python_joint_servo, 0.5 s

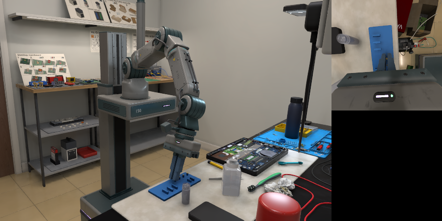R joints 15 64 -12 70 -11 38 -102, 656 -311 29, 2 -34 -94, -100 -2 -2, 4. Torso joints 520. Base. Camera 1150 -848 409, -69 69 -23, 70 71 2
arm.servo_j([0.258, 1.125, -0.217, 1.224, -0.195, 0.671, -1.781])
arm.gripper.move(0.004)
torso.move(0.520)
base.move(0.000, 0.000, 0.000)

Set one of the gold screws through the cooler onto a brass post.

arm.servo_j([0.258, 1.126, -0.217, 1.222, -0.195, 0.672, -1.781])
arm.gripper.move(0.007)
torso.move(0.525)
